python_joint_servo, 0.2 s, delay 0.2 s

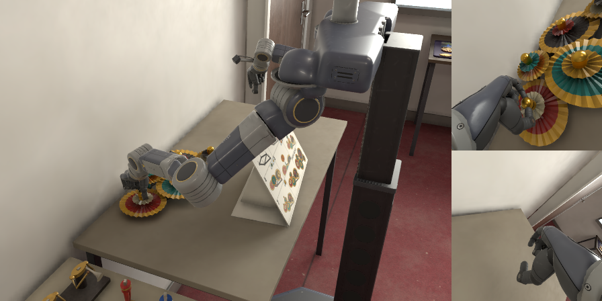R joints 86 59 -85 101 26 -86 67, 438 -479 1001, -1 1 -100, 53 -85 -1, 22, tips 17 21 106, 17 73 107, 7 43 74, -10 40 66, -21 39 60. L joints 40 55 -91 62 70 -38 -17, 590 155 851, -1 0 -100, -79 61 1, 12, tips 17 -28 106, 18 -65 108, 7 -45 62, -10 -43 56, -22 -41 51. Torso joints 683. Base. Camera -149 1166 1735, 34 -79 -50, -92 -40 0
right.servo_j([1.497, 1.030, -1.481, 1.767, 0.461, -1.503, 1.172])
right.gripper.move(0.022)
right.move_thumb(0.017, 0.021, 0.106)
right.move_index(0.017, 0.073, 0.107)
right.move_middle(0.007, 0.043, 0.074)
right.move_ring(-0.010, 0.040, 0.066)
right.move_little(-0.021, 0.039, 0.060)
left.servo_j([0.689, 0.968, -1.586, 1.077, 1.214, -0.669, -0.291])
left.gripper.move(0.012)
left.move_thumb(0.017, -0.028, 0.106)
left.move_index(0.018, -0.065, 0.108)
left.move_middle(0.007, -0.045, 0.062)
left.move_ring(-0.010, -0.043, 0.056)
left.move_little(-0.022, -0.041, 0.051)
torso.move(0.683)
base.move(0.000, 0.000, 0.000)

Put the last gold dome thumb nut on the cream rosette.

right.servo_j([1.494, 1.031, -1.480, 1.764, 0.462, -1.503, 1.172])
right.move_middle(0.007, 0.044, 0.073)
left.servo_j([0.508, 1.003, -1.381, 0.717, 1.699, -0.987, -1.280])
left.gripper.move(0.000)
left.move_thumb(0.017, -0.034, 0.104)
left.move_index(0.019, -0.056, 0.104)
left.move_little(-0.021, -0.041, 0.051)
